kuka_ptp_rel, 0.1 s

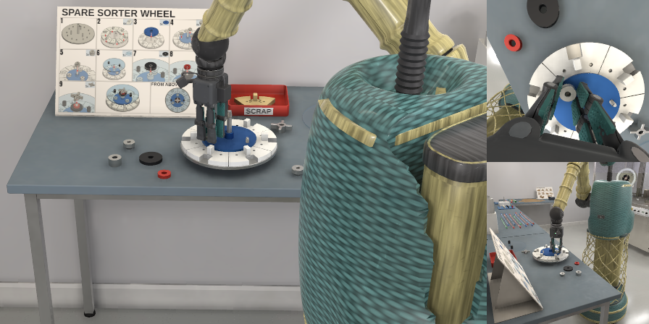R joints 139 -14 1 103 17 -37 153, 739 -107 76, -1 0 -100, 39 -92 0, 26. Torso joints 618. Base. Camera -723 931 958, 69 -54 -47, -61 -79 2

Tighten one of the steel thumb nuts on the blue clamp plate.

GRIP(0.0)
